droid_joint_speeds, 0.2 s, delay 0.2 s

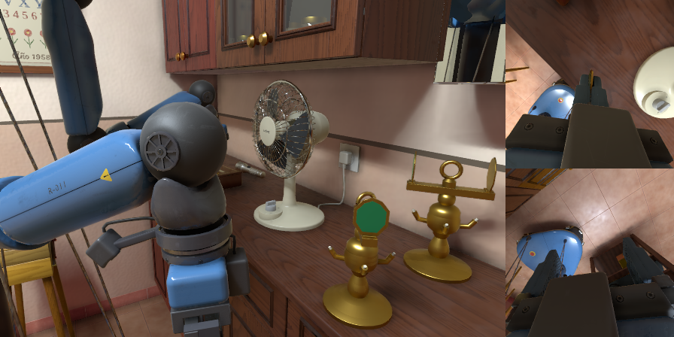R joints 24 -5 119 -2 -108 -26, 383 -355 114, 8 -7 -99, 3 -100 7, 94. L joints 20 -5 124 -13 -104 36, 398 385 151, 16 29 -94, 87 -49 -1, 6. Torso joints 802. Base. Camera 392 -633 389, 12 96 -25, 99 -12 0

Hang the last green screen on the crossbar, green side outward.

[0.00, 0.00, 0.00, 0.00, 0.00, 0.00, 0.00, -0.59, 0.15, -0.05, 0.03, -0.12, -0.09, 1.00, 0.000, 0.000, 0.000, 0.00]
